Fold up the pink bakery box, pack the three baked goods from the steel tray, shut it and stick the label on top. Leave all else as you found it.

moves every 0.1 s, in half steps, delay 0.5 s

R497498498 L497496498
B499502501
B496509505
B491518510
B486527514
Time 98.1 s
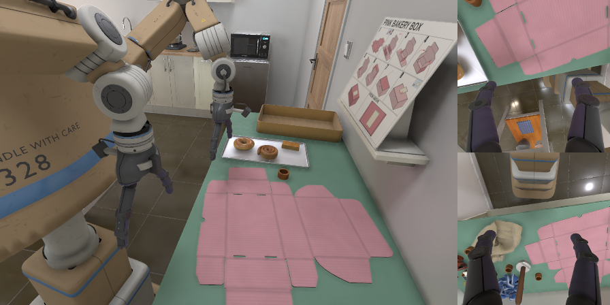C531 R462584338500600500534500594126t500426646i500574647e437499291 L496593421500600500465500406126t500575646i500426647e469494461

B482534518
B479540521
B477544523
L498498499 B476546525
B476546525
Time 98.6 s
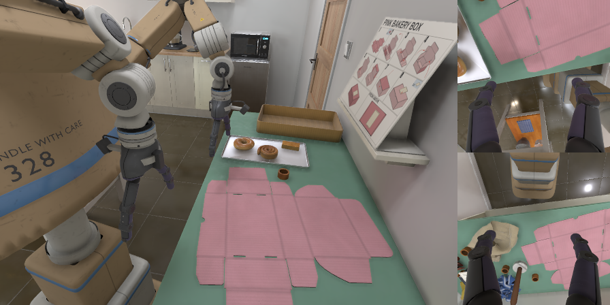C531 R462584344499600500533500595126t500426646i500574647e438499296 L494593428499600500467500406126t500575646i500426647e467494466

B476545524
B478542522
B481535519
B485528515
B490520511
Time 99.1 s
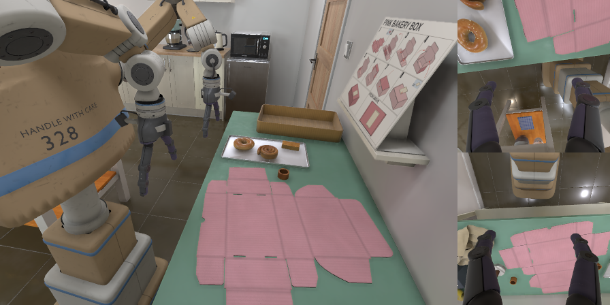C531 R459584375499600500525500597126t500426646i500574647e439499322 L484593461499600500475500403126t500575646i500426647e455494494

B495511506
hold
hold
hold
hold
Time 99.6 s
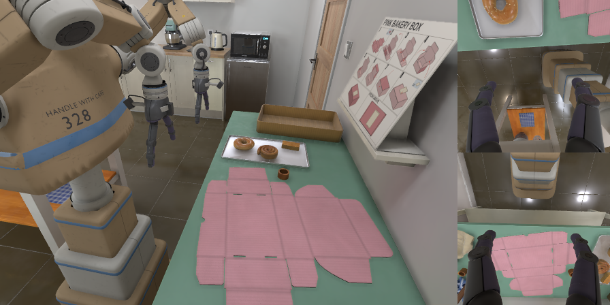C531 R454584400500600500518500598126t500426646i500574647e439499347 L474593488500600500482500402126t500575646i500426647e442494520

hold
hold
hold
hold
hold
